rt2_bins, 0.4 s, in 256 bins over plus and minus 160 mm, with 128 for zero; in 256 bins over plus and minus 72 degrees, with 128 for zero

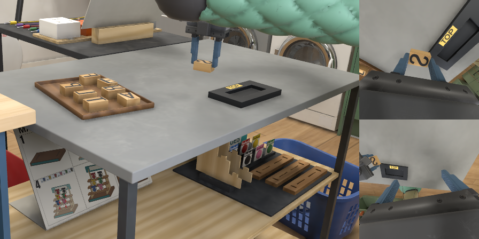R 656 -353 314, 0 0 -100, 0 -100 0, 110. L 707 -99 92, 1 0 -100, -100 4 -1, 50. Base. Camera 330 1151 404, 31 -88 -35, -93 -36 8

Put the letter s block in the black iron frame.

0 128 128 128 128 128 128 0 54 87 125 128 128 104 162 128 128 128
